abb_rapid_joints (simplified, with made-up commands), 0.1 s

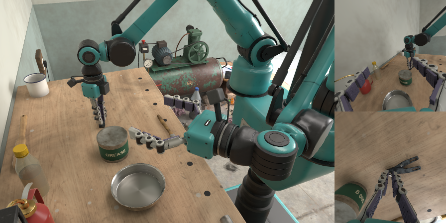R joints 7 44 132 0 90 -149, 617 -247 40, 0 0 -100, -62 -79 0, 10. L joints 23 19 152 86 75 94, 532 120 291, 61 -79 -7, -79 -62 5, 116. Torso joints 197. Camera 649 543 619, -28 -76 -59, -94 35 1
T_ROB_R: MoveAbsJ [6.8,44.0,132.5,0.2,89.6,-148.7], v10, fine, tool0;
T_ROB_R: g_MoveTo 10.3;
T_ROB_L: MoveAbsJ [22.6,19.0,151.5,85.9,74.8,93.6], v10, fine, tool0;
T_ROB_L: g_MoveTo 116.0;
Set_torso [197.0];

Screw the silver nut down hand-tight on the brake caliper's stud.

T_ROB_R: MoveAbsJ [6.7,44.2,132.7,0.1,89.6,-122.0], v10, fine, tool0;
T_ROB_R: g_MoveTo 7.6;
